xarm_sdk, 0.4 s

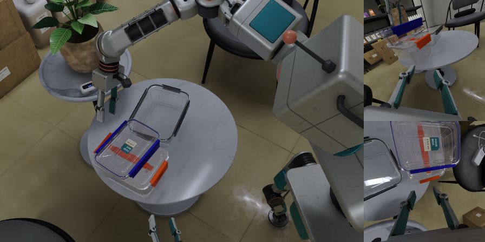R 823 -430 224, 22 26 -94, 62 71 34, 54. L 692 -55 74, 6 -94 -34, -87 12 -47, 60. Camera 708 364 1214, -11 -58 -81, -98 19 0
right.set_servo_cartesian([823.4, -430.0, 223.8, 160.1, -0.4, 139.2])
right.set_gripper_position(322)
left.set_servo_cartesian([692.5, -55.1, 73.8, -126.1, -54.3, -145.7])
left.set_gripper_position(352)

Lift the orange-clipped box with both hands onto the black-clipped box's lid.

right.set_servo_cartesian([885.6, -414.6, 150.1, 160.0, -0.2, 139.0])
left.set_servo_cartesian([692.4, -55.3, 72.4, -126.2, -54.4, -145.6])
